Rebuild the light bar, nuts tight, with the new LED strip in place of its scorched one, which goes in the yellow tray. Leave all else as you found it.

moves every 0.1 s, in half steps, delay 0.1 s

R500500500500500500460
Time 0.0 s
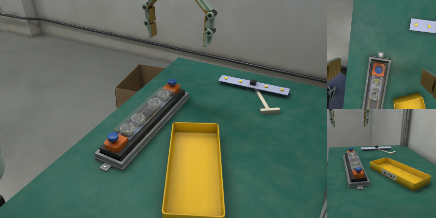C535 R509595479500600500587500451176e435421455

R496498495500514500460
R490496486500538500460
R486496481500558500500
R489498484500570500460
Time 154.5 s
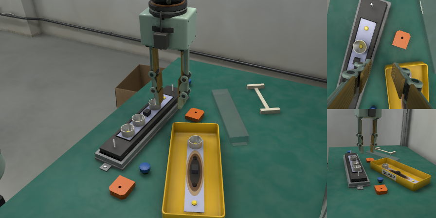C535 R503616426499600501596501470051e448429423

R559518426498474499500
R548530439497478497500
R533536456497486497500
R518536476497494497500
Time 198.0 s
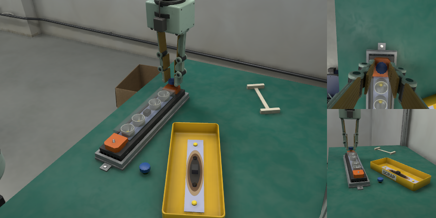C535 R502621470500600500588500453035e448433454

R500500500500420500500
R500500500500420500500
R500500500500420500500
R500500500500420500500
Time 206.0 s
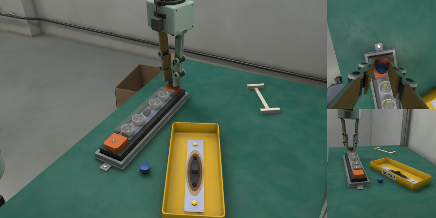C535 R503621470500600500578500437035e448433454

R500500500500420500500
R500500500500420500500
R500500500500420500500
R500500500500420500500
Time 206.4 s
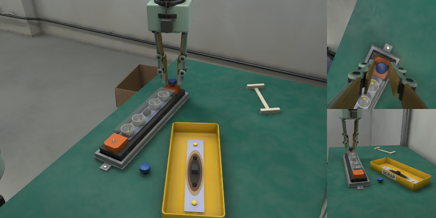C535 R502621470500600500600500493035e448433454

R500500500500420500500
R500500500500420500500
R500500500500420500500
R500500500500420500500
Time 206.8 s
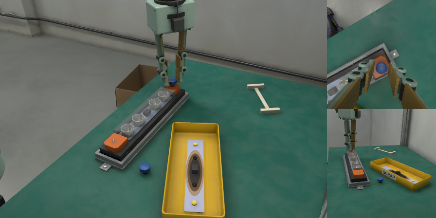C535 R503621470500600500585500552035e448433454

R500500500500438500500
R500500500500470500500
hold
hold
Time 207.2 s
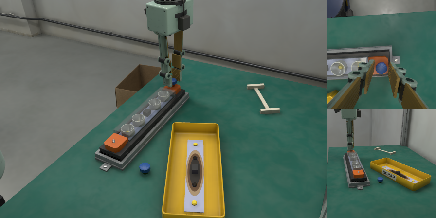C535 R503621470500600500567500575035e448433454

R500500500500502500486
hold
hold
hold
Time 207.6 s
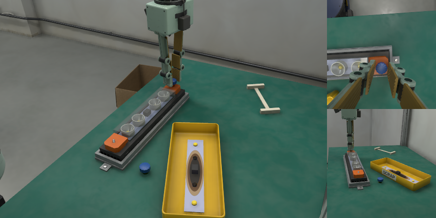C535 R503621470500600500567500574026e448433454

hold
hold
R500500500500518500494
R500500500500552500500
R500500500500574500500
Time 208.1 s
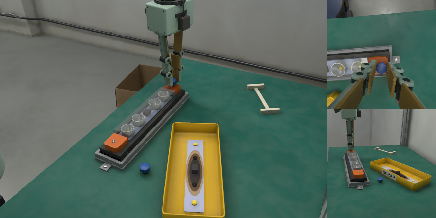C535 R503621470500600500575500566026e448433454

R500500500500580500500
R500500500500580500500
R500500500500580500500
R500500500500580500500
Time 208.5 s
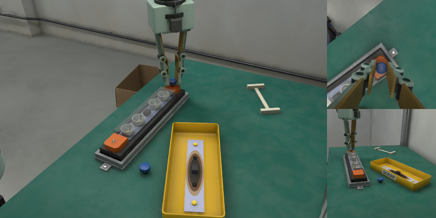C535 R503621470500600500599500511026e448433454

R500500500500580500500
R500500500500580500500
R500500500500580500500
R500500500500582500500
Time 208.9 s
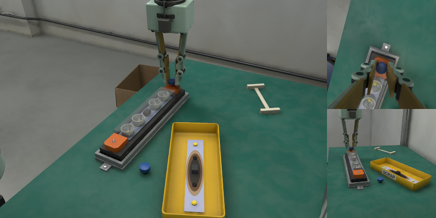C535 R503621470500600500588500452026e448433454

R500500500500582500500
R500500500500580500500
R500500500500580500500
R500500500500580500500
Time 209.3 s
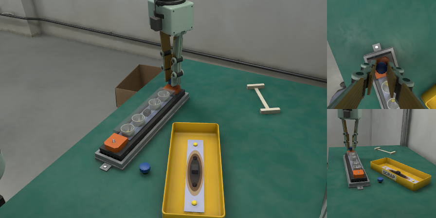C535 R503621470500600500543500410026e448433454

R500500500500580500500
R500500500500580500500
R500500500500580500500
R500500500500580500500
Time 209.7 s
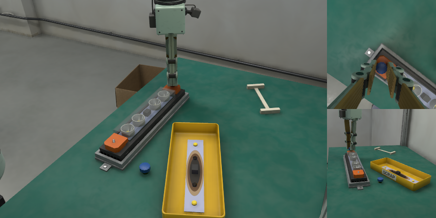C535 R503621470500600500483500401026e448433454

R500500500500580500500
R500500500500580500500
R500500500500582500500
R500500500500582500500
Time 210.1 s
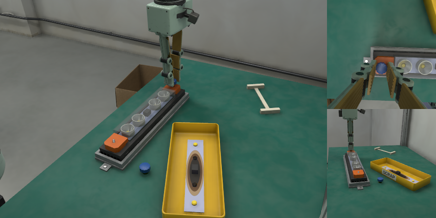C535 R503621470500600500429500430026e448433454

R500500500500580500500
R500500500500580500500
R500500500500580500500
R500500500500580500500
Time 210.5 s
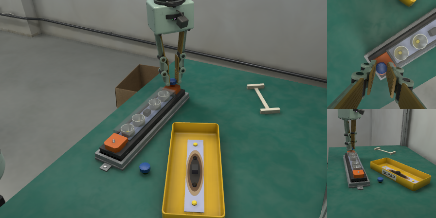C535 R503621470500600500401500484026e448433454

R500500500500580500500
R500500500500580500500
R500500500500580500500
R500500500500580500500
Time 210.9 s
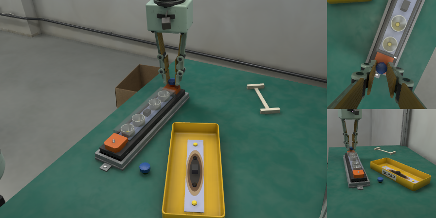C535 R503621470500600500410500544026e448433454

R500500500500580500500
R500500500500574500500
R500500500500544500500
hold
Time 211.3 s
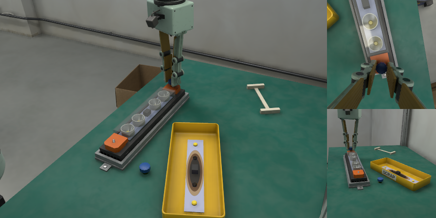C535 R502621470500600500447500585026e448433454

hold
R500500500500500500510
R500500500500500500509
hold
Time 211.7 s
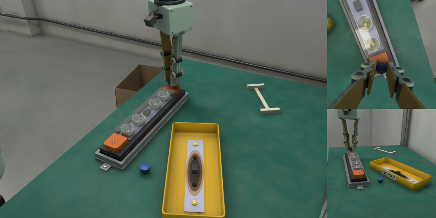C535 R502621470500600500449500586027e448433454

hold
hold
R500500500500478500500
R500500500500446500500
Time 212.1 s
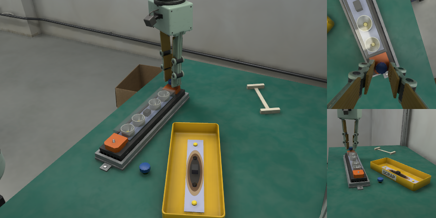C535 R502621470500600500447500585035e448433454

R500500500500424500500
R500500500500418500500
R500500500500420500500
R500500500500420500500
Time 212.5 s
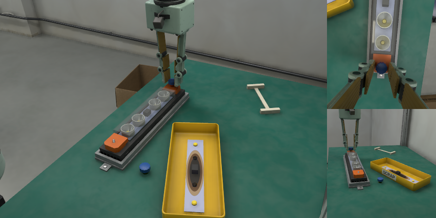C535 R502621470500600500410500544035e448433454

R500500500500420500500
R500500500500420500500
R500500500500420500500
R500500500501420502500
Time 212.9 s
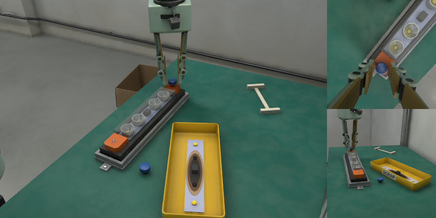C535 R502621470501600500401501484035e448433454

R500500500501420502500
R502500499500420500500
R500500500500420500500
R500500500500420500500
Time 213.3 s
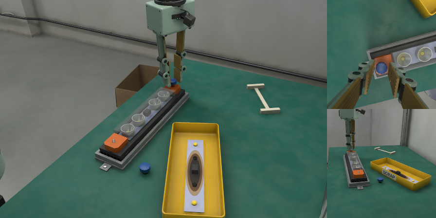C535 R503621470500600500429500429035e448433454

R500500500500420500500
R500500500500418500500
R500500500500420500500
R500500500500420500500
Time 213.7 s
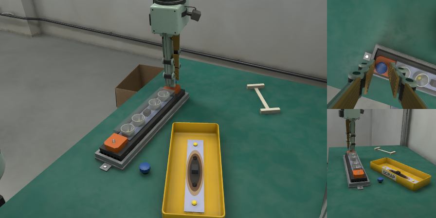C535 R503621470500600500483500401035e448433454

R500500500500420500500
R500500500500420500500
R500500500500420500500
R500500500500420500500
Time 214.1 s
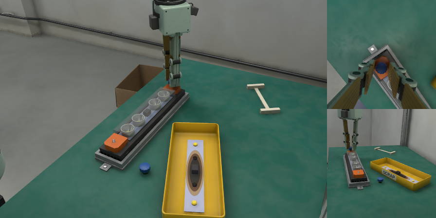C535 R503621470500600500536500407035e448433454

R500500500500420500500
R500500500500418500500
R500500500500418500500
R500500500500420500500
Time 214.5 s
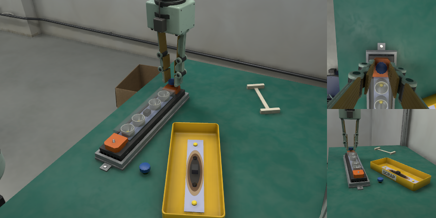C535 R503621470500600500588500452035e448433454

R500500500500420500500
R500500500500420500500
R500500500500420500500
R500500500500420500500
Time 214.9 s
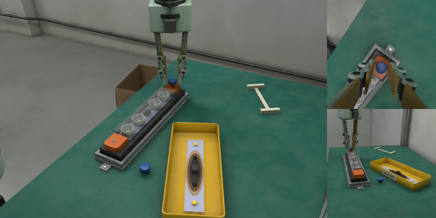C535 R503621470500600500599500512035e448433454

R500500500500420500500
R500500500500420500500
R500500500500430500500
R500500500500460500500
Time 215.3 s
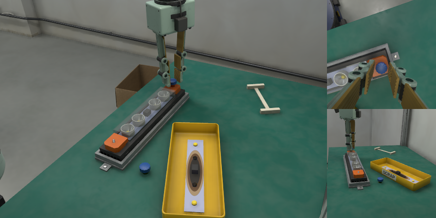C535 R503621470500600500579500561035e448433454

hold
hold
R500500500500502500486
hold
